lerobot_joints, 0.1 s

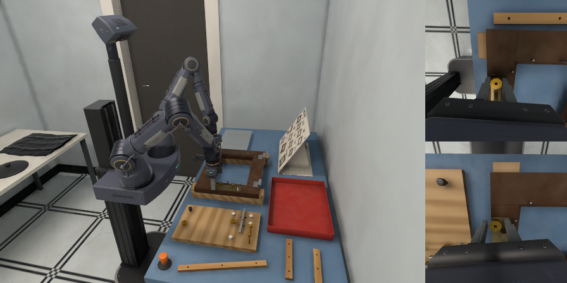R joints -14 55 17 107 -52 41 66, 396 -7 92, 0 0 -100, -10 100 0, 38. L joints 21 27 -2 131 -53 22 -66, 314 303 94, 1 0 -100, 100 -6 1, 24. Torso joints 593. Base. Camera 705 -1111 907, -24 86 -45, 97 24 -5
{"right_j1.pos": -14.0, "right_j2.pos": 55.1, "right_j3.pos": 16.7, "right_j4.pos": 107.0, "right_j5.pos": -52.5, "right_j6.pos": 41.4, "right_j7.pos": 66.1, "right_grip.pos": 34, "left_j1.pos": 20.6, "left_j2.pos": 27.4, "left_j3.pos": -2.2, "left_j4.pos": 130.8, "left_j5.pos": -53.5, "left_j6.pos": 21.8, "left_j7.pos": -66.1, "left_grip.pos": 22, "t1.pos": 593.0, "forward.pos": 0.0, "left.pos": 0.0, "turn_left.pos": 0.0}

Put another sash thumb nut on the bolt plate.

{"right_j1.pos": -15.0, "right_j2.pos": 54.9, "right_j3.pos": 15.3, "right_j4.pos": 106.9, "right_j5.pos": -51.1, "right_j6.pos": 40.6, "right_j7.pos": 70.5, "right_grip.pos": 35, "left_j1.pos": 26.8, "left_j2.pos": 27.6, "left_j3.pos": 4.7, "left_j4.pos": 130.7, "left_j5.pos": -58.0, "left_j6.pos": 24.2, "left_j7.pos": -90.9, "left_grip.pos": 11, "t1.pos": 592.9, "forward.pos": 0.0, "left.pos": -0.1, "turn_left.pos": 0.0}
